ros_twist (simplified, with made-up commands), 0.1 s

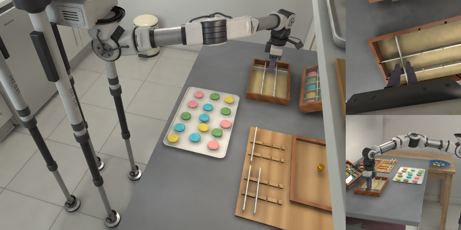R 818 349 35, 0 -1 -100, 1 -100 1, 16. Base. Camera 738 -783 758, -24 68 -69, 95 31 -2

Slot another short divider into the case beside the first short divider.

twist: {linear: {x: -0.002, y: -0.085, z: 0.078}, angular: {x: 0.00, y: 0.00, z: 0.26}}
gripper: {position: 0.016}
cmd_vel: {linear: {x: 0.000, y: 0.000}, angular: {z: 0.00}}
